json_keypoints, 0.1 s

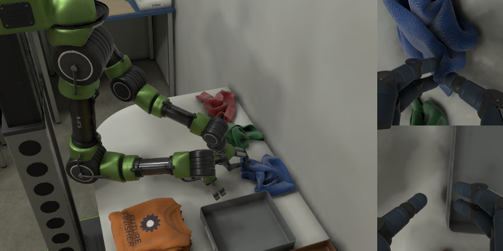R 419 -275 102, 38 0 -93, 16 -99 7, 30, tips 0 -24 146, 12 23 146, -12 23 146. L 591 -133 32, 77 0 -64, -64 9 -76, 0, tips 0 6 142, 12 -10 145, -12 -8 144. Base. Camera 61 -1103 1152, 23 72 -65, 95 -30 0
{"right": {"points": [373.8, -274.4, 213.4, 415.3, -249.9, 100.6, 423.2, -299.5, 104.0], "thumb": [0.0, -24.1, 145.7], "index": [11.5, 23.5, 146.4], "middle": [-11.5, 23.1, 146.4]}, "left": {"points": [498.9, -132.2, 109.6, 584.3, -131.9, 24.7, 597.1, -133.7, 39.9], "thumb": [0.0, 6.5, 142.2], "index": [11.5, -9.5, 144.8], "middle": [-11.5, -7.9, 144.2]}, "base": [0.0, 0.0, 0.000]}

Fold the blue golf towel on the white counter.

{"right": {"points": [373.9, -274.2, 213.4, 415.4, -249.6, 100.6, 423.3, -299.4, 104.0], "thumb": [0.0, -24.8, 145.8], "index": [11.5, 23.9, 146.5], "middle": [-11.5, 23.4, 146.4]}, "left": {"points": [499.8, -133.1, 108.7, 585.2, -132.7, 23.8, 598.0, -134.5, 39.0], "thumb": [0.0, -14.1, 130.4], "index": [11.5, 9.0, 135.9], "middle": [-11.5, 8.5, 136.3]}}
